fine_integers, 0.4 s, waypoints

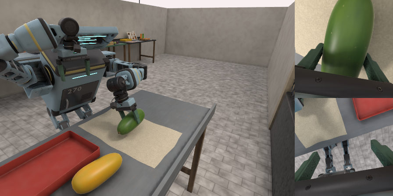R 399 -167 304, 0 0 -100, 0 -100 0, 110. L 595 -5 67, 35 15 -93, -93 -9 -36, 82. Base. Camera 1122 -524 541, -58 70 -42, 76 65 3
39884,-16715,30364,-31411,-2,8,11000,59513,-537,6662,-20776,18498,-2361,8163,0,0,0

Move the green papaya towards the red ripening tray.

39852,-16710,30379,-31412,0,3,11000,59513,-537,4262,-20740,18516,-2421,7181,-26,-42,2
